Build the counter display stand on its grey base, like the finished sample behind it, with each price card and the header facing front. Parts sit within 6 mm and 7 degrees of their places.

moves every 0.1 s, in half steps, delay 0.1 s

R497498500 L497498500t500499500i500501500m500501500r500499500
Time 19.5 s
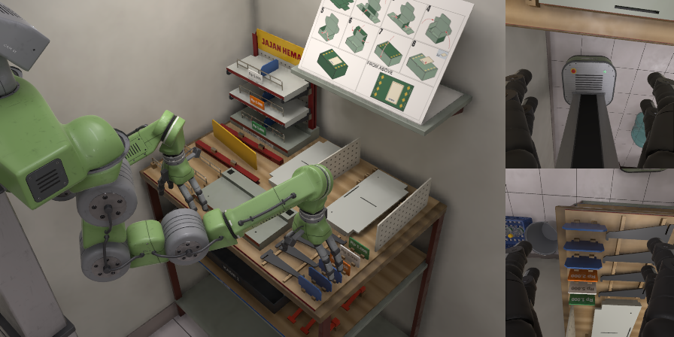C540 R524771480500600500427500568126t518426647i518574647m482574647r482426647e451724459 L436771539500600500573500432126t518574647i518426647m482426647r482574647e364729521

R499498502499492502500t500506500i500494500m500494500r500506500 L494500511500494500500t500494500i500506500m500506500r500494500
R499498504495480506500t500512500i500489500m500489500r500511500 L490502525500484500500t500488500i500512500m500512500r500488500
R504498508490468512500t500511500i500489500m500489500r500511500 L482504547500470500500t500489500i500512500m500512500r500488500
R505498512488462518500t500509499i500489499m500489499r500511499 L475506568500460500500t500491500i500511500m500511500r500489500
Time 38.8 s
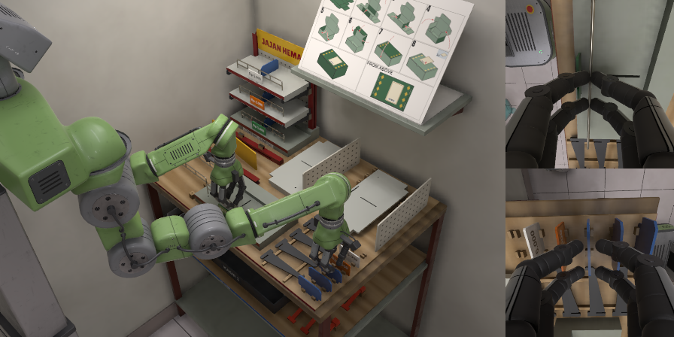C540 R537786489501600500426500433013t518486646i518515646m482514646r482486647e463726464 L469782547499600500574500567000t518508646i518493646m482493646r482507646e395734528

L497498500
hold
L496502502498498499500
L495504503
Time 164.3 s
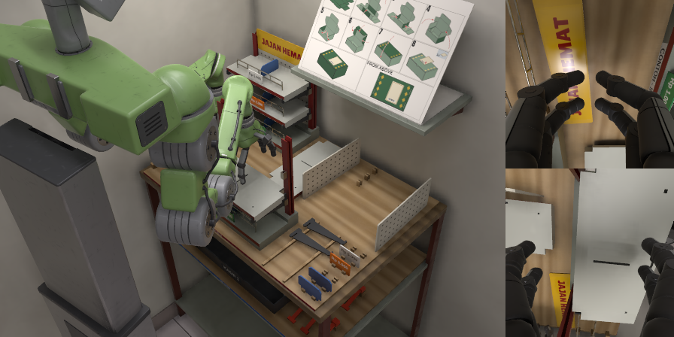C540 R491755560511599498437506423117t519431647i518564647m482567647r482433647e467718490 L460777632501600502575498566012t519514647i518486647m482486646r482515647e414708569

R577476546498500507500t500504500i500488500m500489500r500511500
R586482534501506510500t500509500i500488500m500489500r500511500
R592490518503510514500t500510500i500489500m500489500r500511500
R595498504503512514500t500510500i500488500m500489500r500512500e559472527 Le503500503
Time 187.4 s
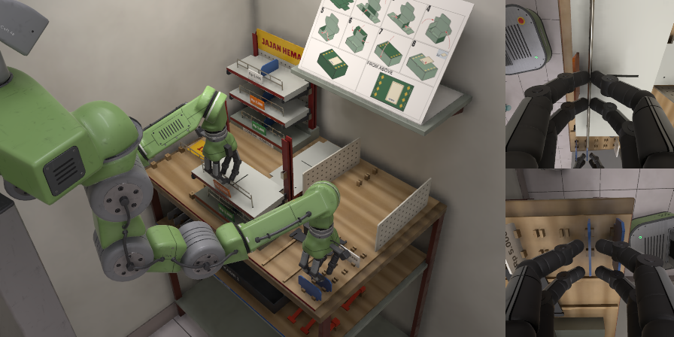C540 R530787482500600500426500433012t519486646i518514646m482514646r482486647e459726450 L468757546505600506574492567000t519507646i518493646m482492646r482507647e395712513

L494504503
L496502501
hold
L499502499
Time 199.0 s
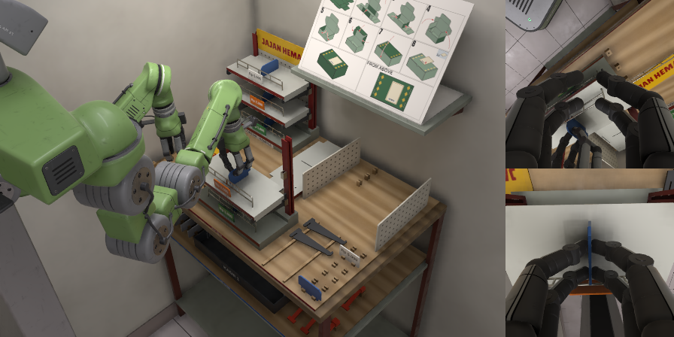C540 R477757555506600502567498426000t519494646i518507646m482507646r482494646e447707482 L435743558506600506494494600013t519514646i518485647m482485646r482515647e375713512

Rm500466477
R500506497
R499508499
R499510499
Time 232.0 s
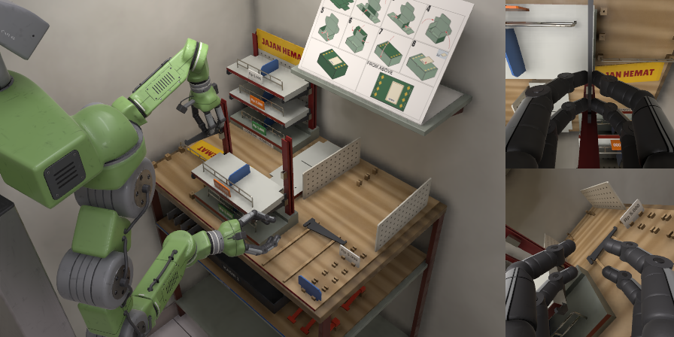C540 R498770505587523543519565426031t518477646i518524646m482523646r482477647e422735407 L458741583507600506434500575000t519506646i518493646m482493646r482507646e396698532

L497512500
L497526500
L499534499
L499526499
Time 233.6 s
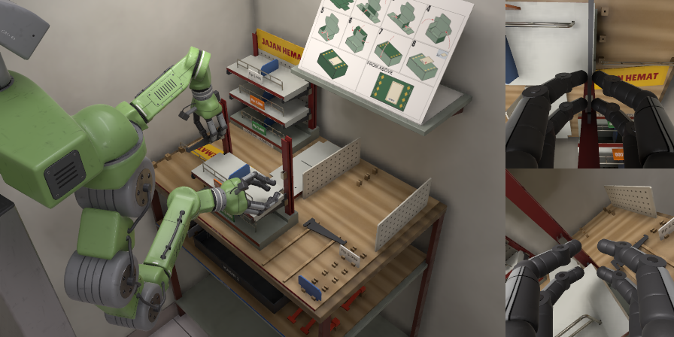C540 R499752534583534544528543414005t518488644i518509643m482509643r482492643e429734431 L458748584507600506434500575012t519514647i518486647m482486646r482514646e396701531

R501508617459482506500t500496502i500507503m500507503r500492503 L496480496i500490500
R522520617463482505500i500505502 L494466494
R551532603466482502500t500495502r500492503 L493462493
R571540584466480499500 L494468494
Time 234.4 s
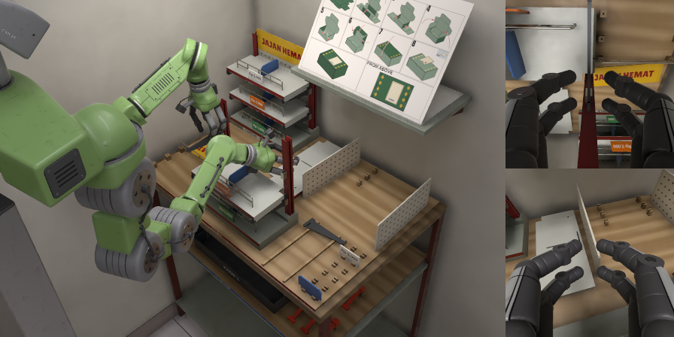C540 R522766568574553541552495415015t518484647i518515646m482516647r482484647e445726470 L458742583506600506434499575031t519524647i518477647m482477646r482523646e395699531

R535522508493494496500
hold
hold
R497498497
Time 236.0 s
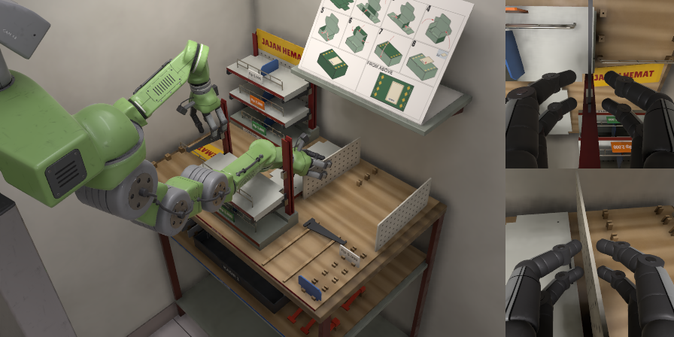C540 R541781581574554542554492416015t518484647i518515646m482516647r482484647e460718491 L458742583506600507434499575031t519524647i518477647m482477646r482523646e395699531

hold
R496496496
hold
R497496497
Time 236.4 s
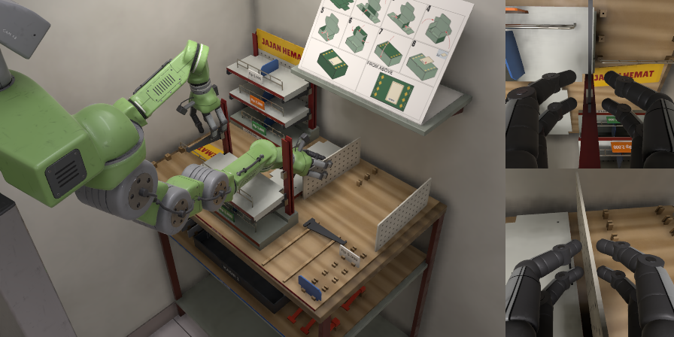C540 R541781581573554542554492416015t518484647i518515646m482516647r482484647e460718491 L457742583506600507434499575031t519524647i518477647m482477646r482523646e395699531

R496496496
hold
hold
hold
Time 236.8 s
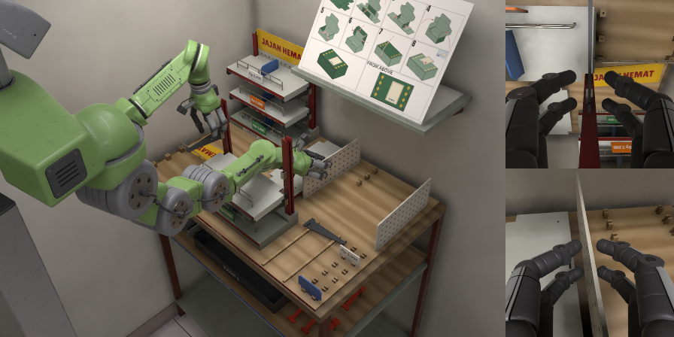C540 R541780580573554542554492416015t518484647i518515646m482516647r482484647e460718491 L458742583506600507434499575031t519524647i518477647m482477646r482523646e395699531

hold
Rt500505500i500496500m500495500r500506500
hold
Rt500505500i500496500m500494500r500506500
Rt500505500i500496500m500494499r500506499
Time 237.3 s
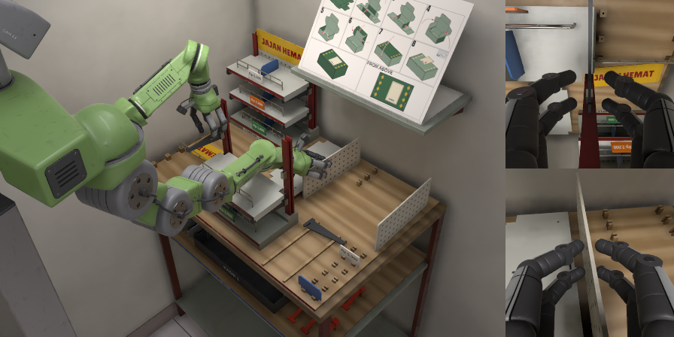C540 R541780580573554542554492416008t518488647i518513646m482512647r482489647e460718491 L457742583506600507434499575031t519524647i518477647m482477646r482523646e395699531

Rt500505500i500496500m500494500r500506500
Rt500505500i500496500m500495500r500506500
R499490496t500501500i500499500m500499500r500502500
R499480496t500510495i500486493m500484492r500515492
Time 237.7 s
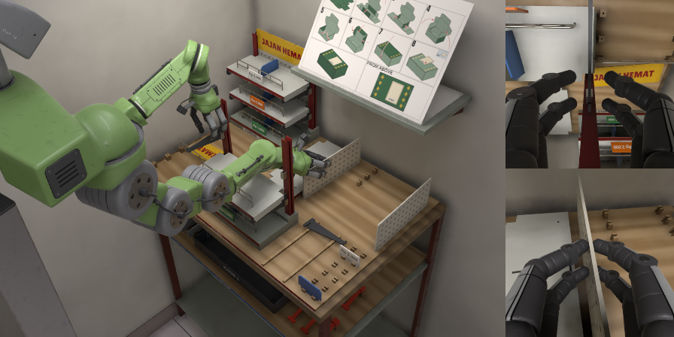C540 R541780580573554542554492416002t518492647i518510647m482509648r482492648e460718490 L457742583506600507434499575031t519524647i518477647m482477646r482523646e395699531

R499470499t500519489i500472484m500471482r500528482
R499468499t500525484i500464476m500463474r500536474
R497474497i500466477
hold
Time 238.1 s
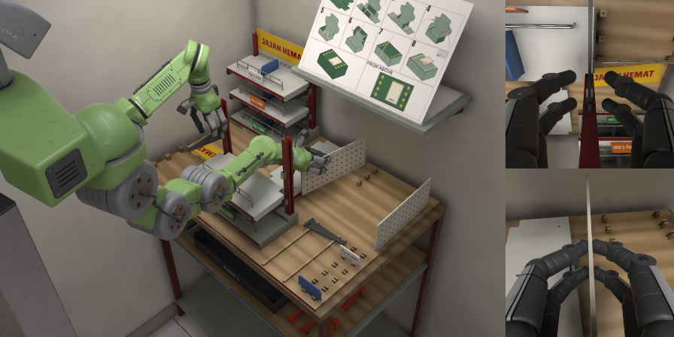C540 R541776580573554542554492416000t518494646i518508646m482507646r482494646e459718489 L458742583506600507434499575031t519524647i518477647m482477646r482523646e395699531

Rm500465476
hold
hold
hold
R490468496497500503500 Lt500497500i500503500m500502500r500498500
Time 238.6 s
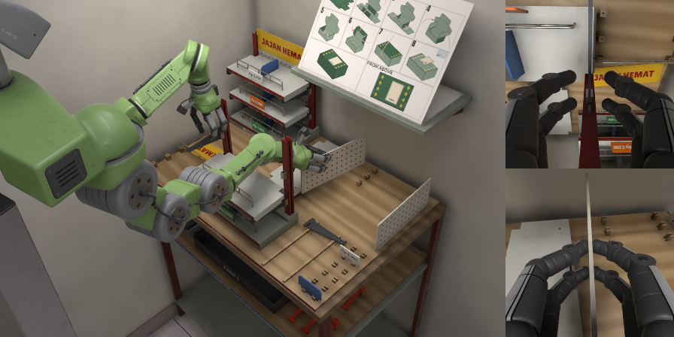C540 R541775580573554542554492416000t518494646i518508645m482507646r482494646e459718489 L458742583506600507434499575031t519524647i518477647m482477646r482523646e395699531

R482442495494498508500 Lt500495500i500506500m500504500r500496500
R470430492488492517500
R458438488485488525500 Lt500495500i500505500m500504500r500496500
R444434487482482528500 Lm500504500r500496500
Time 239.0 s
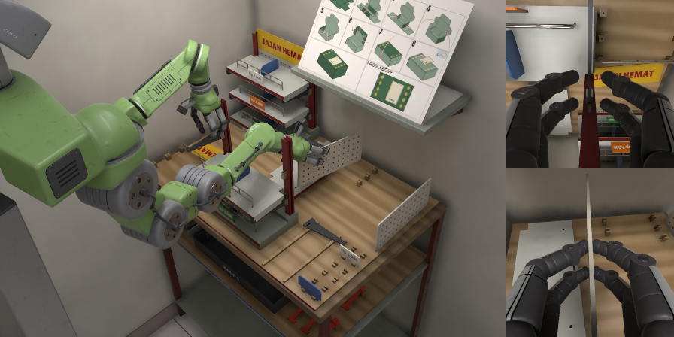C540 R536765579567562541557491418000t518494646i518508645m482507646r482494646e457712486 L457742583506600507434499575021t519519647i518482647m482480646r482520646e395699531

R428432485481476526500 Li500504499
R417428482482468525500 Lt500491497i500514495m500512496r500488496
R413430478484462521500 Lt500499500i500502500m500501500r500499500
R420432471490454518500 Lt500501501i500497501
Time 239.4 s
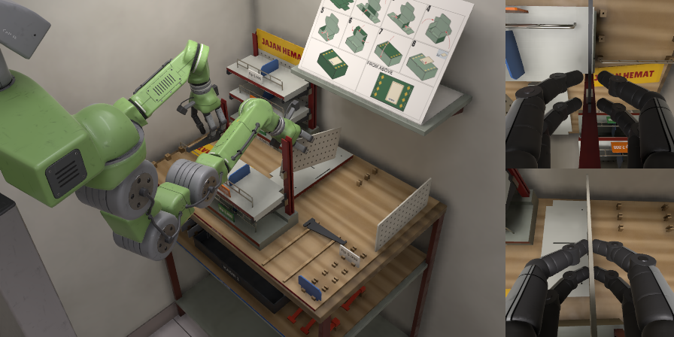C540 R519750576544579543575494434000t518494646i518508645m482507646r482494646e454705480 L458742583506600507434499575005t519512645i518491644m482488644r482512644e395699531

R426436463495448513500 Lm500496502r500504502
R432440454504446507500
R436444447508446503500 L499496496500498500500
R446452446508454500500 L506482486496488504500
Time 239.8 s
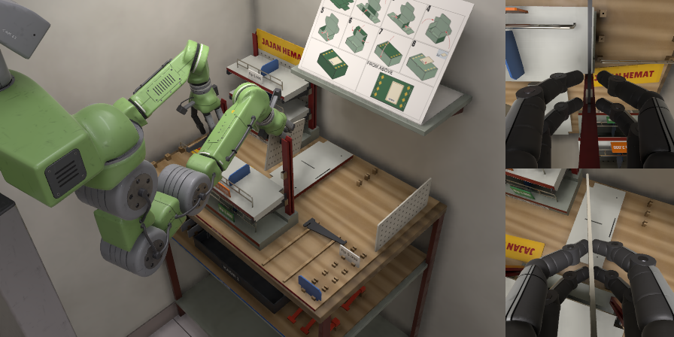C540 R506739569524580555592498461000t518494646i518508645m482507646r482494646e450704468 L457742583506600507434499575015t519515647i518484646m482484646r482516646e396699531

R455458449509464497500 L516466476490476507500
R459466451509470495500 L535440461486464508500
R462470448509474495500 L552420453481456509500
R463470444507478493500 L565408455480448508500
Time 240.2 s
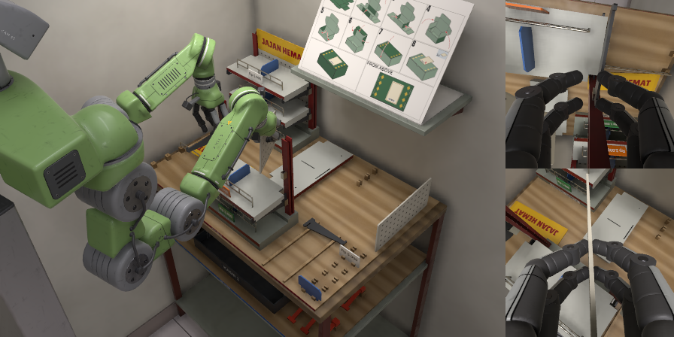C540 R496731559512576564599497486000t518494646i518508645m482507646r482494646e448717460 L463733577501600499421501561015t519515647i518484647m482484646r482516646e404687533

R463470438506484494500 L569414459480444505500
R459470428 L569428462482446504500
R457472420501500499500 L566442462482452504500
R465478431501502501500 L556460466483460502500
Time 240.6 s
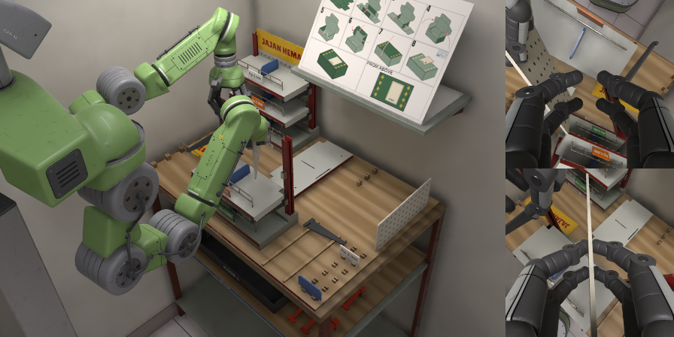C540 R488724544509573568600494494000t518494646i518508645m482507646r482494646e442722451 L479716568498599483403502522015t519515647i518484647m482484646r482516646e416671537

R477486450500500503500 L545480469484470501500
R489494474 L527512477489480500500
L513534482493488501500
R499498501499500501500 L502530490
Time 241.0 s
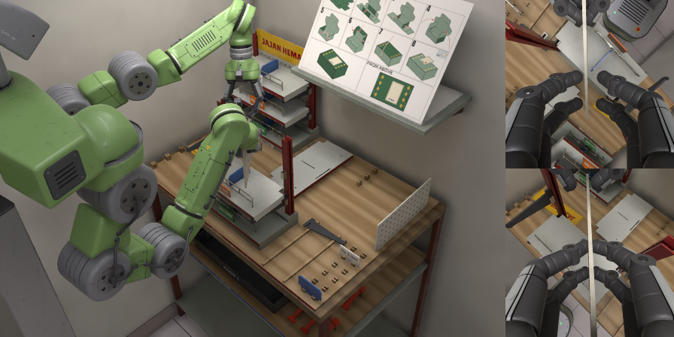C540 R485722537508573568600495494000t518494646i518508645m482507646r482494646e440722447 L486716562500597475400501506015t519515647i518484647m482484646r482516646e422670538

L499510496499498499500
hold
hold
hold
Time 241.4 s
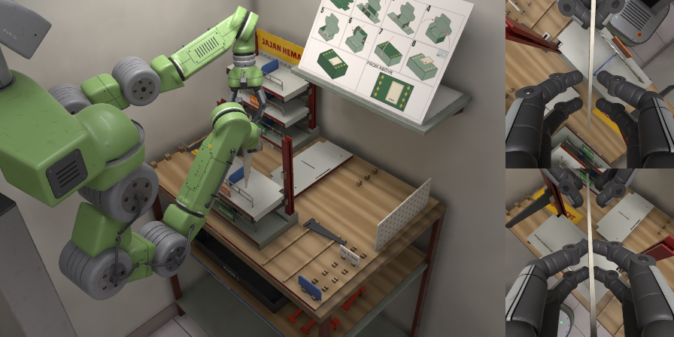C540 R485722538507573568600496494000t518494646i518508645m482507646r482494646e440722447 L487719562500597474400501505015t519515647i518484647m482484646r482516646e422671538

hold
R497500500 L493498498
R499502501
hold
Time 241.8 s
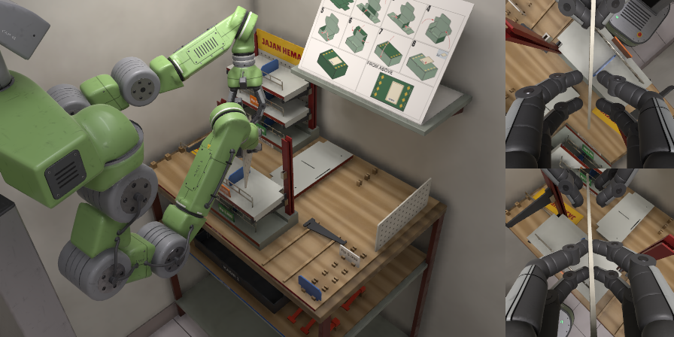C540 R485722537507573568600496494000t518494646i518508645m482507646r482494646e440722447 L487719562500597474400501505015t519515647i518484647m482484646r482516646e421672538

hold
hold
L494510494
R496498498 L495522491
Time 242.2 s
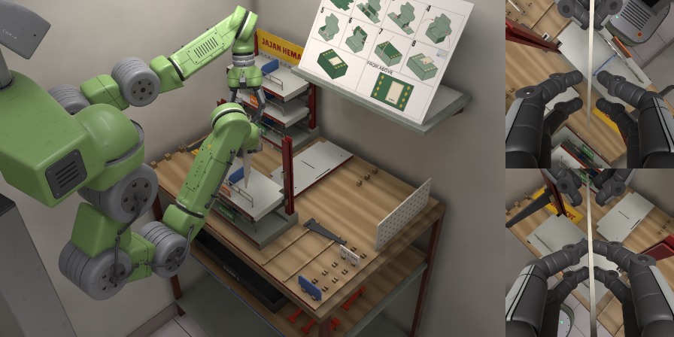C540 R485722538507573568600496494000t518494646i518508645m482507646r482494646e440722447 L487719561500597474400501505015t519515647i518484647m482484646r482516646e421672538

L495528491499502499500
L496522493
L496514496
hold
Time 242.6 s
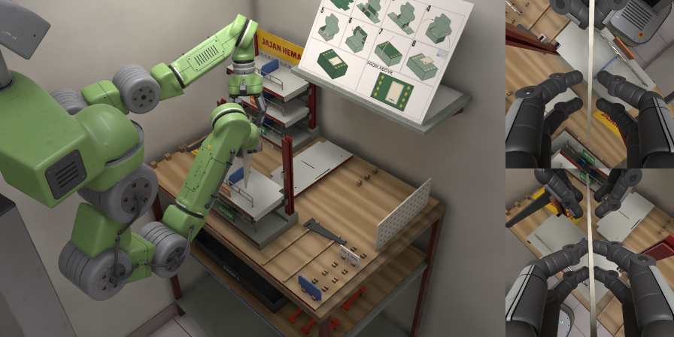C540 R485723538507573568600496494000t518494646i518508645m482507646r482494646e440722447 L487725560500596474400502506015t519515647i518484647m482484646r482516646e421677537

hold
hold
Lt500494499i500505500m500504500r500496500
hold
Lt500494500i500505500m500505500r500496500
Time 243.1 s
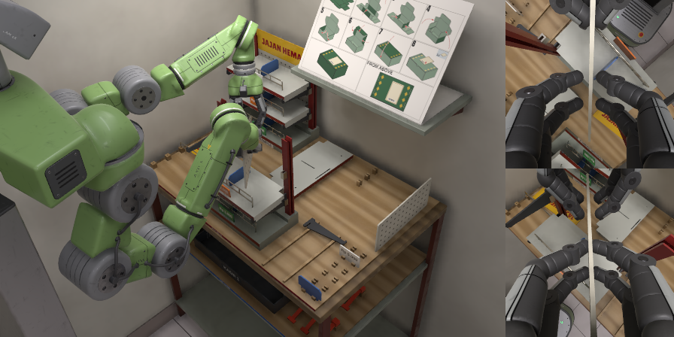C540 R485722537507573568600496494000t518494646i518508645m482507646r482494646e440722447 L487724560500596474400502506008t519511646i518487647m482486646r482514646e421677537

Lt500496500i500505500m500505500r500495500
Lt500496500i500505500m500505500
Lt499500500i500505500m500505500r500495500
Lt500501500i500501500m500505500r500495500
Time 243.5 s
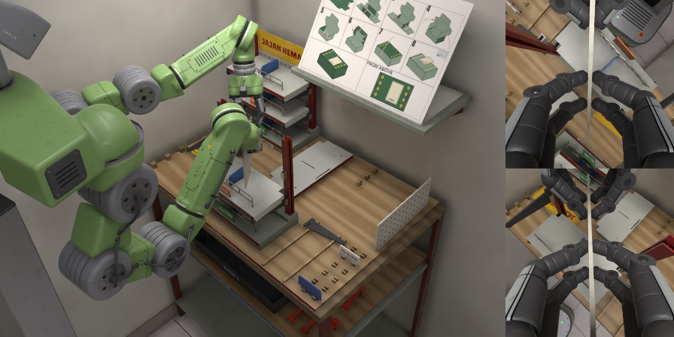C540 R485723538507573568600496494000t518494646i518508645m482507646r482494646e440722447 L487724560500596473400502506002t518510647i518491647m482492647r482509647e421677537

Lt500499499i500502499m500501499r500500499
Lt500488495i500515493m500514493r500486493
Lt500478489i500529483m500527484r500473484
Lt500473484i500536475m500535476r500464476
Rt500512494i500482491m500480490r500520490 Li500536475r500466477
R496496498t500499500i500499500m500499500r500501500
Ri500501500m500501500r500499500
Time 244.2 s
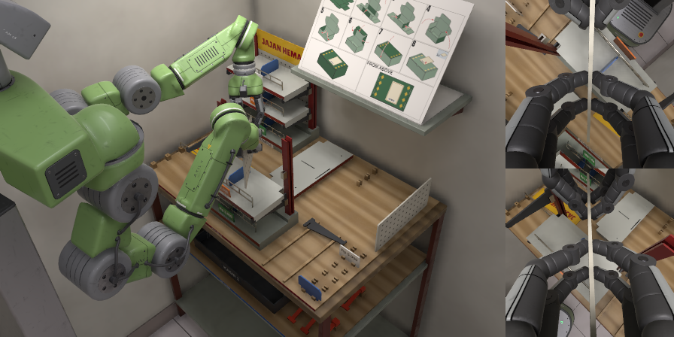C540 R485722538507573568600496494000t518493646i518509646m482508646r482493647e440722447 L487725560500596473400502506000t519507646i518493646m482493646r482507645e421677537

Rt500499500i500501500m500501500r500499500
Rt500499499i500501499m500501499r500499499
Rt500498499i500502499m500502499r500498499
Rt500493500i500507500m500506499r500492499
Ri500507501m500506500r500493500
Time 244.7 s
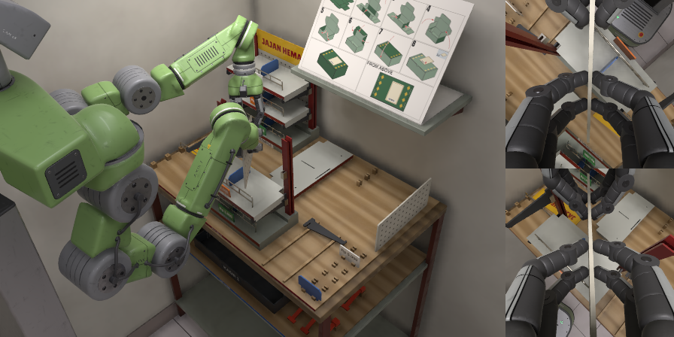C540 R485722537507573568600496494005t518491645i518512646m482511646r482491646e440722447 L487725560500596473400502506000t519507646i518493646m482493646r482507645e421677537

R496484498t500495501i500505501
R494456497i500500501m500502501
R493432496i500499500
R493420496t500499500e529472533
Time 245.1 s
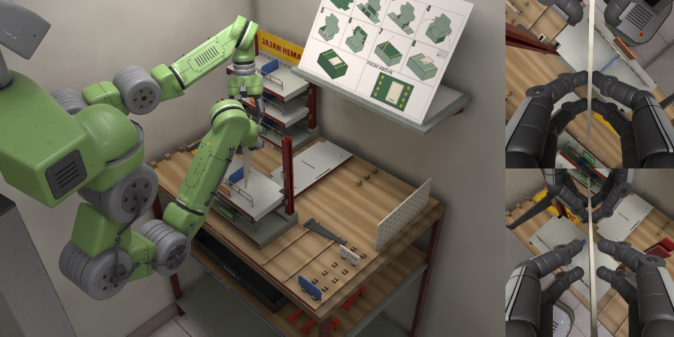C540 R485715537507573568600496494016t518485646i518516647m482516647r482484646e442718449 L487725560500596474400502506000t519507646i518493646m482493646r482507645e421677537

R494418494e534478542
R492424494e530474538
R485444487497508500500e514476523
R472472477493518498500e487486504
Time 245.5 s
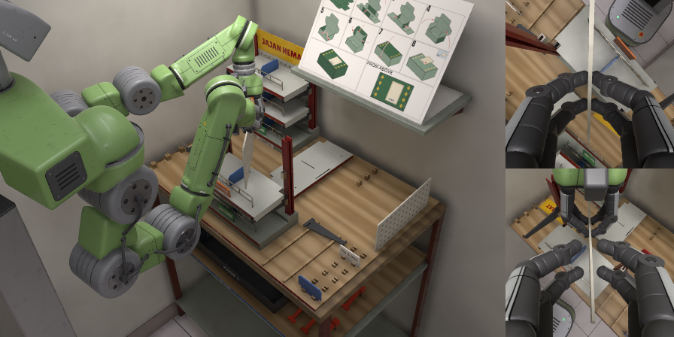C540 R484701536508573568600496493016t518484646i518516646m482516647r482484646e447713456 L487724560500596474400502506000t519507646i518493646m482493646r482507645e421677537

R460498466487528495500e466500488
R450516459486536494500e453506476
R443530455487536495500e450514462 L492486500500496500500
R436542450490532496500 L490468507501488501500
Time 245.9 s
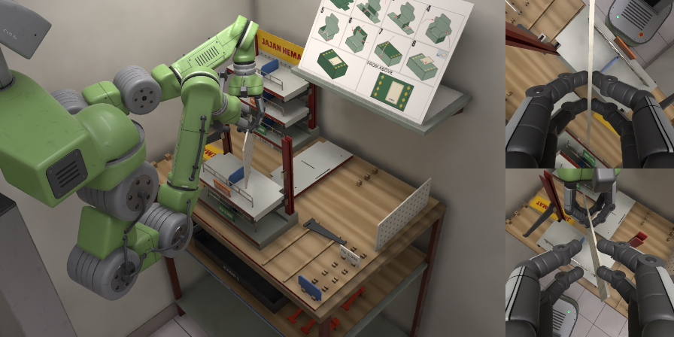C540 R477702529523578559596492473016t518484646i518516646m482516647r482484646e438715450 L487725560500596474400502506000t519507646i518493646m482493646r482507645e421677537

R439542459497518497500 L490440515507478502500e494458503
R445534475507500499500e482518470 L487416524513466505500e490434501
R445532480514482503500 L487406527514456506500
R433540473518464505500 L487412527517448506500
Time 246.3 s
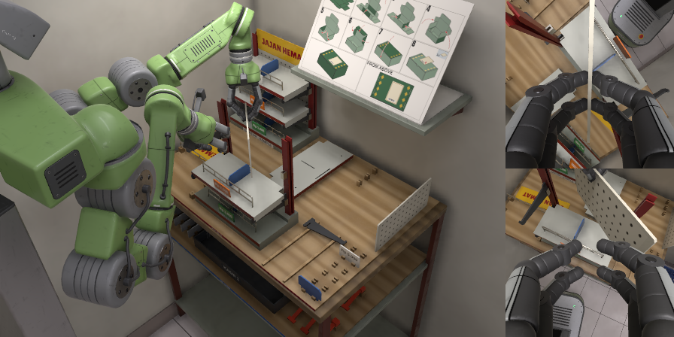C540 R464710521528576559594492467016t518484646i518516646m482516647r482484646e432723439 L485709565503598481402499482000t519507646i518493646m482493646r482507645e420666537

R432542466514458506500 L487422527518444508500
R444538465504460504500 L485426525518444508500
R465526472500472503500 L485432525518450508500
R483512485499486501500 L487448527515458505500
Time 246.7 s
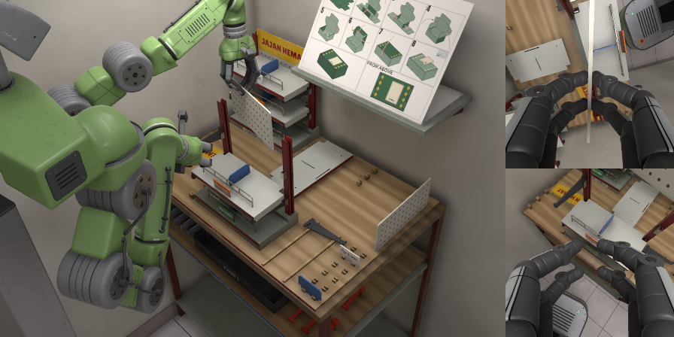C540 R452717515509572569600496492016t518484646i518516646m482516647r482484646e427731427 L483694571502600495416499446000t519507646i518493646m482493646r482507645e419657536

L488478522510470504500
Re501496504 L491510514506482503500e499508501
Re500496503 L494524506503492500500e499518499
L496516501
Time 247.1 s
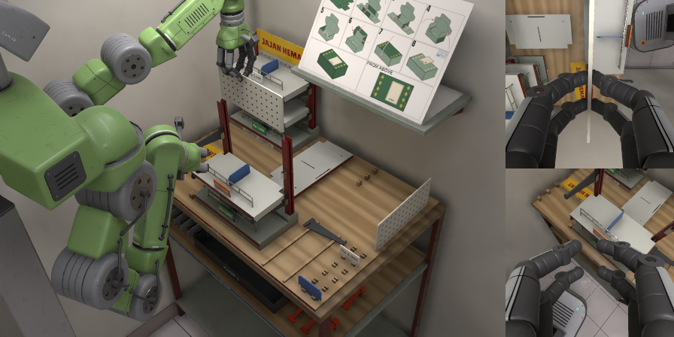C540 R452718515508573568600496493016t518484646i518516646m482516647r482484646e426731427 L482693575500600500425500434000t519507646i518493646m482493646r482507645e419657536

hold
L494498497500500500500
hold
hold
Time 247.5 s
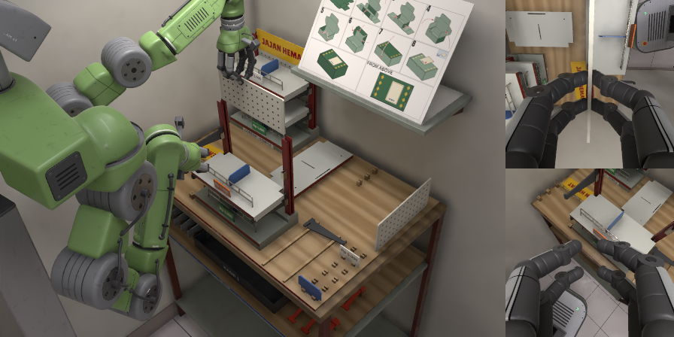C540 R452718514508573568600496493016t518484646i518516646m482516647r482484646e426731427 L482694575500600501425501433000t519507646i518493646m482493646r482507645e419657536

R497500500e497490494 L496504496501500499500
L496510496501498499500
L496514496e497510497
L494514497
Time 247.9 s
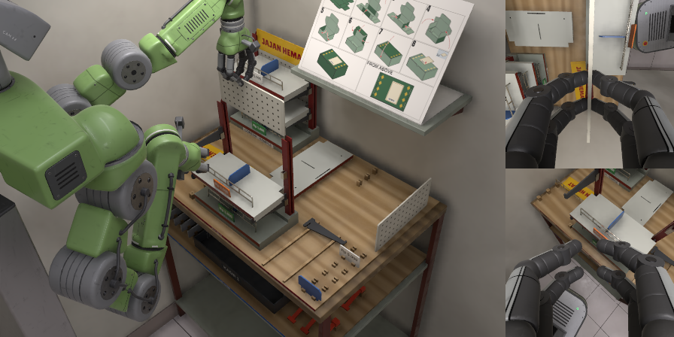C540 R452718515507573568600496493016t518484646i518516646m482516647r482484646e426730425 L482696575501600502426502433000t519507646i518493646m482493646r482507645e419660536

L494516497
L496514498
L496508498
hold
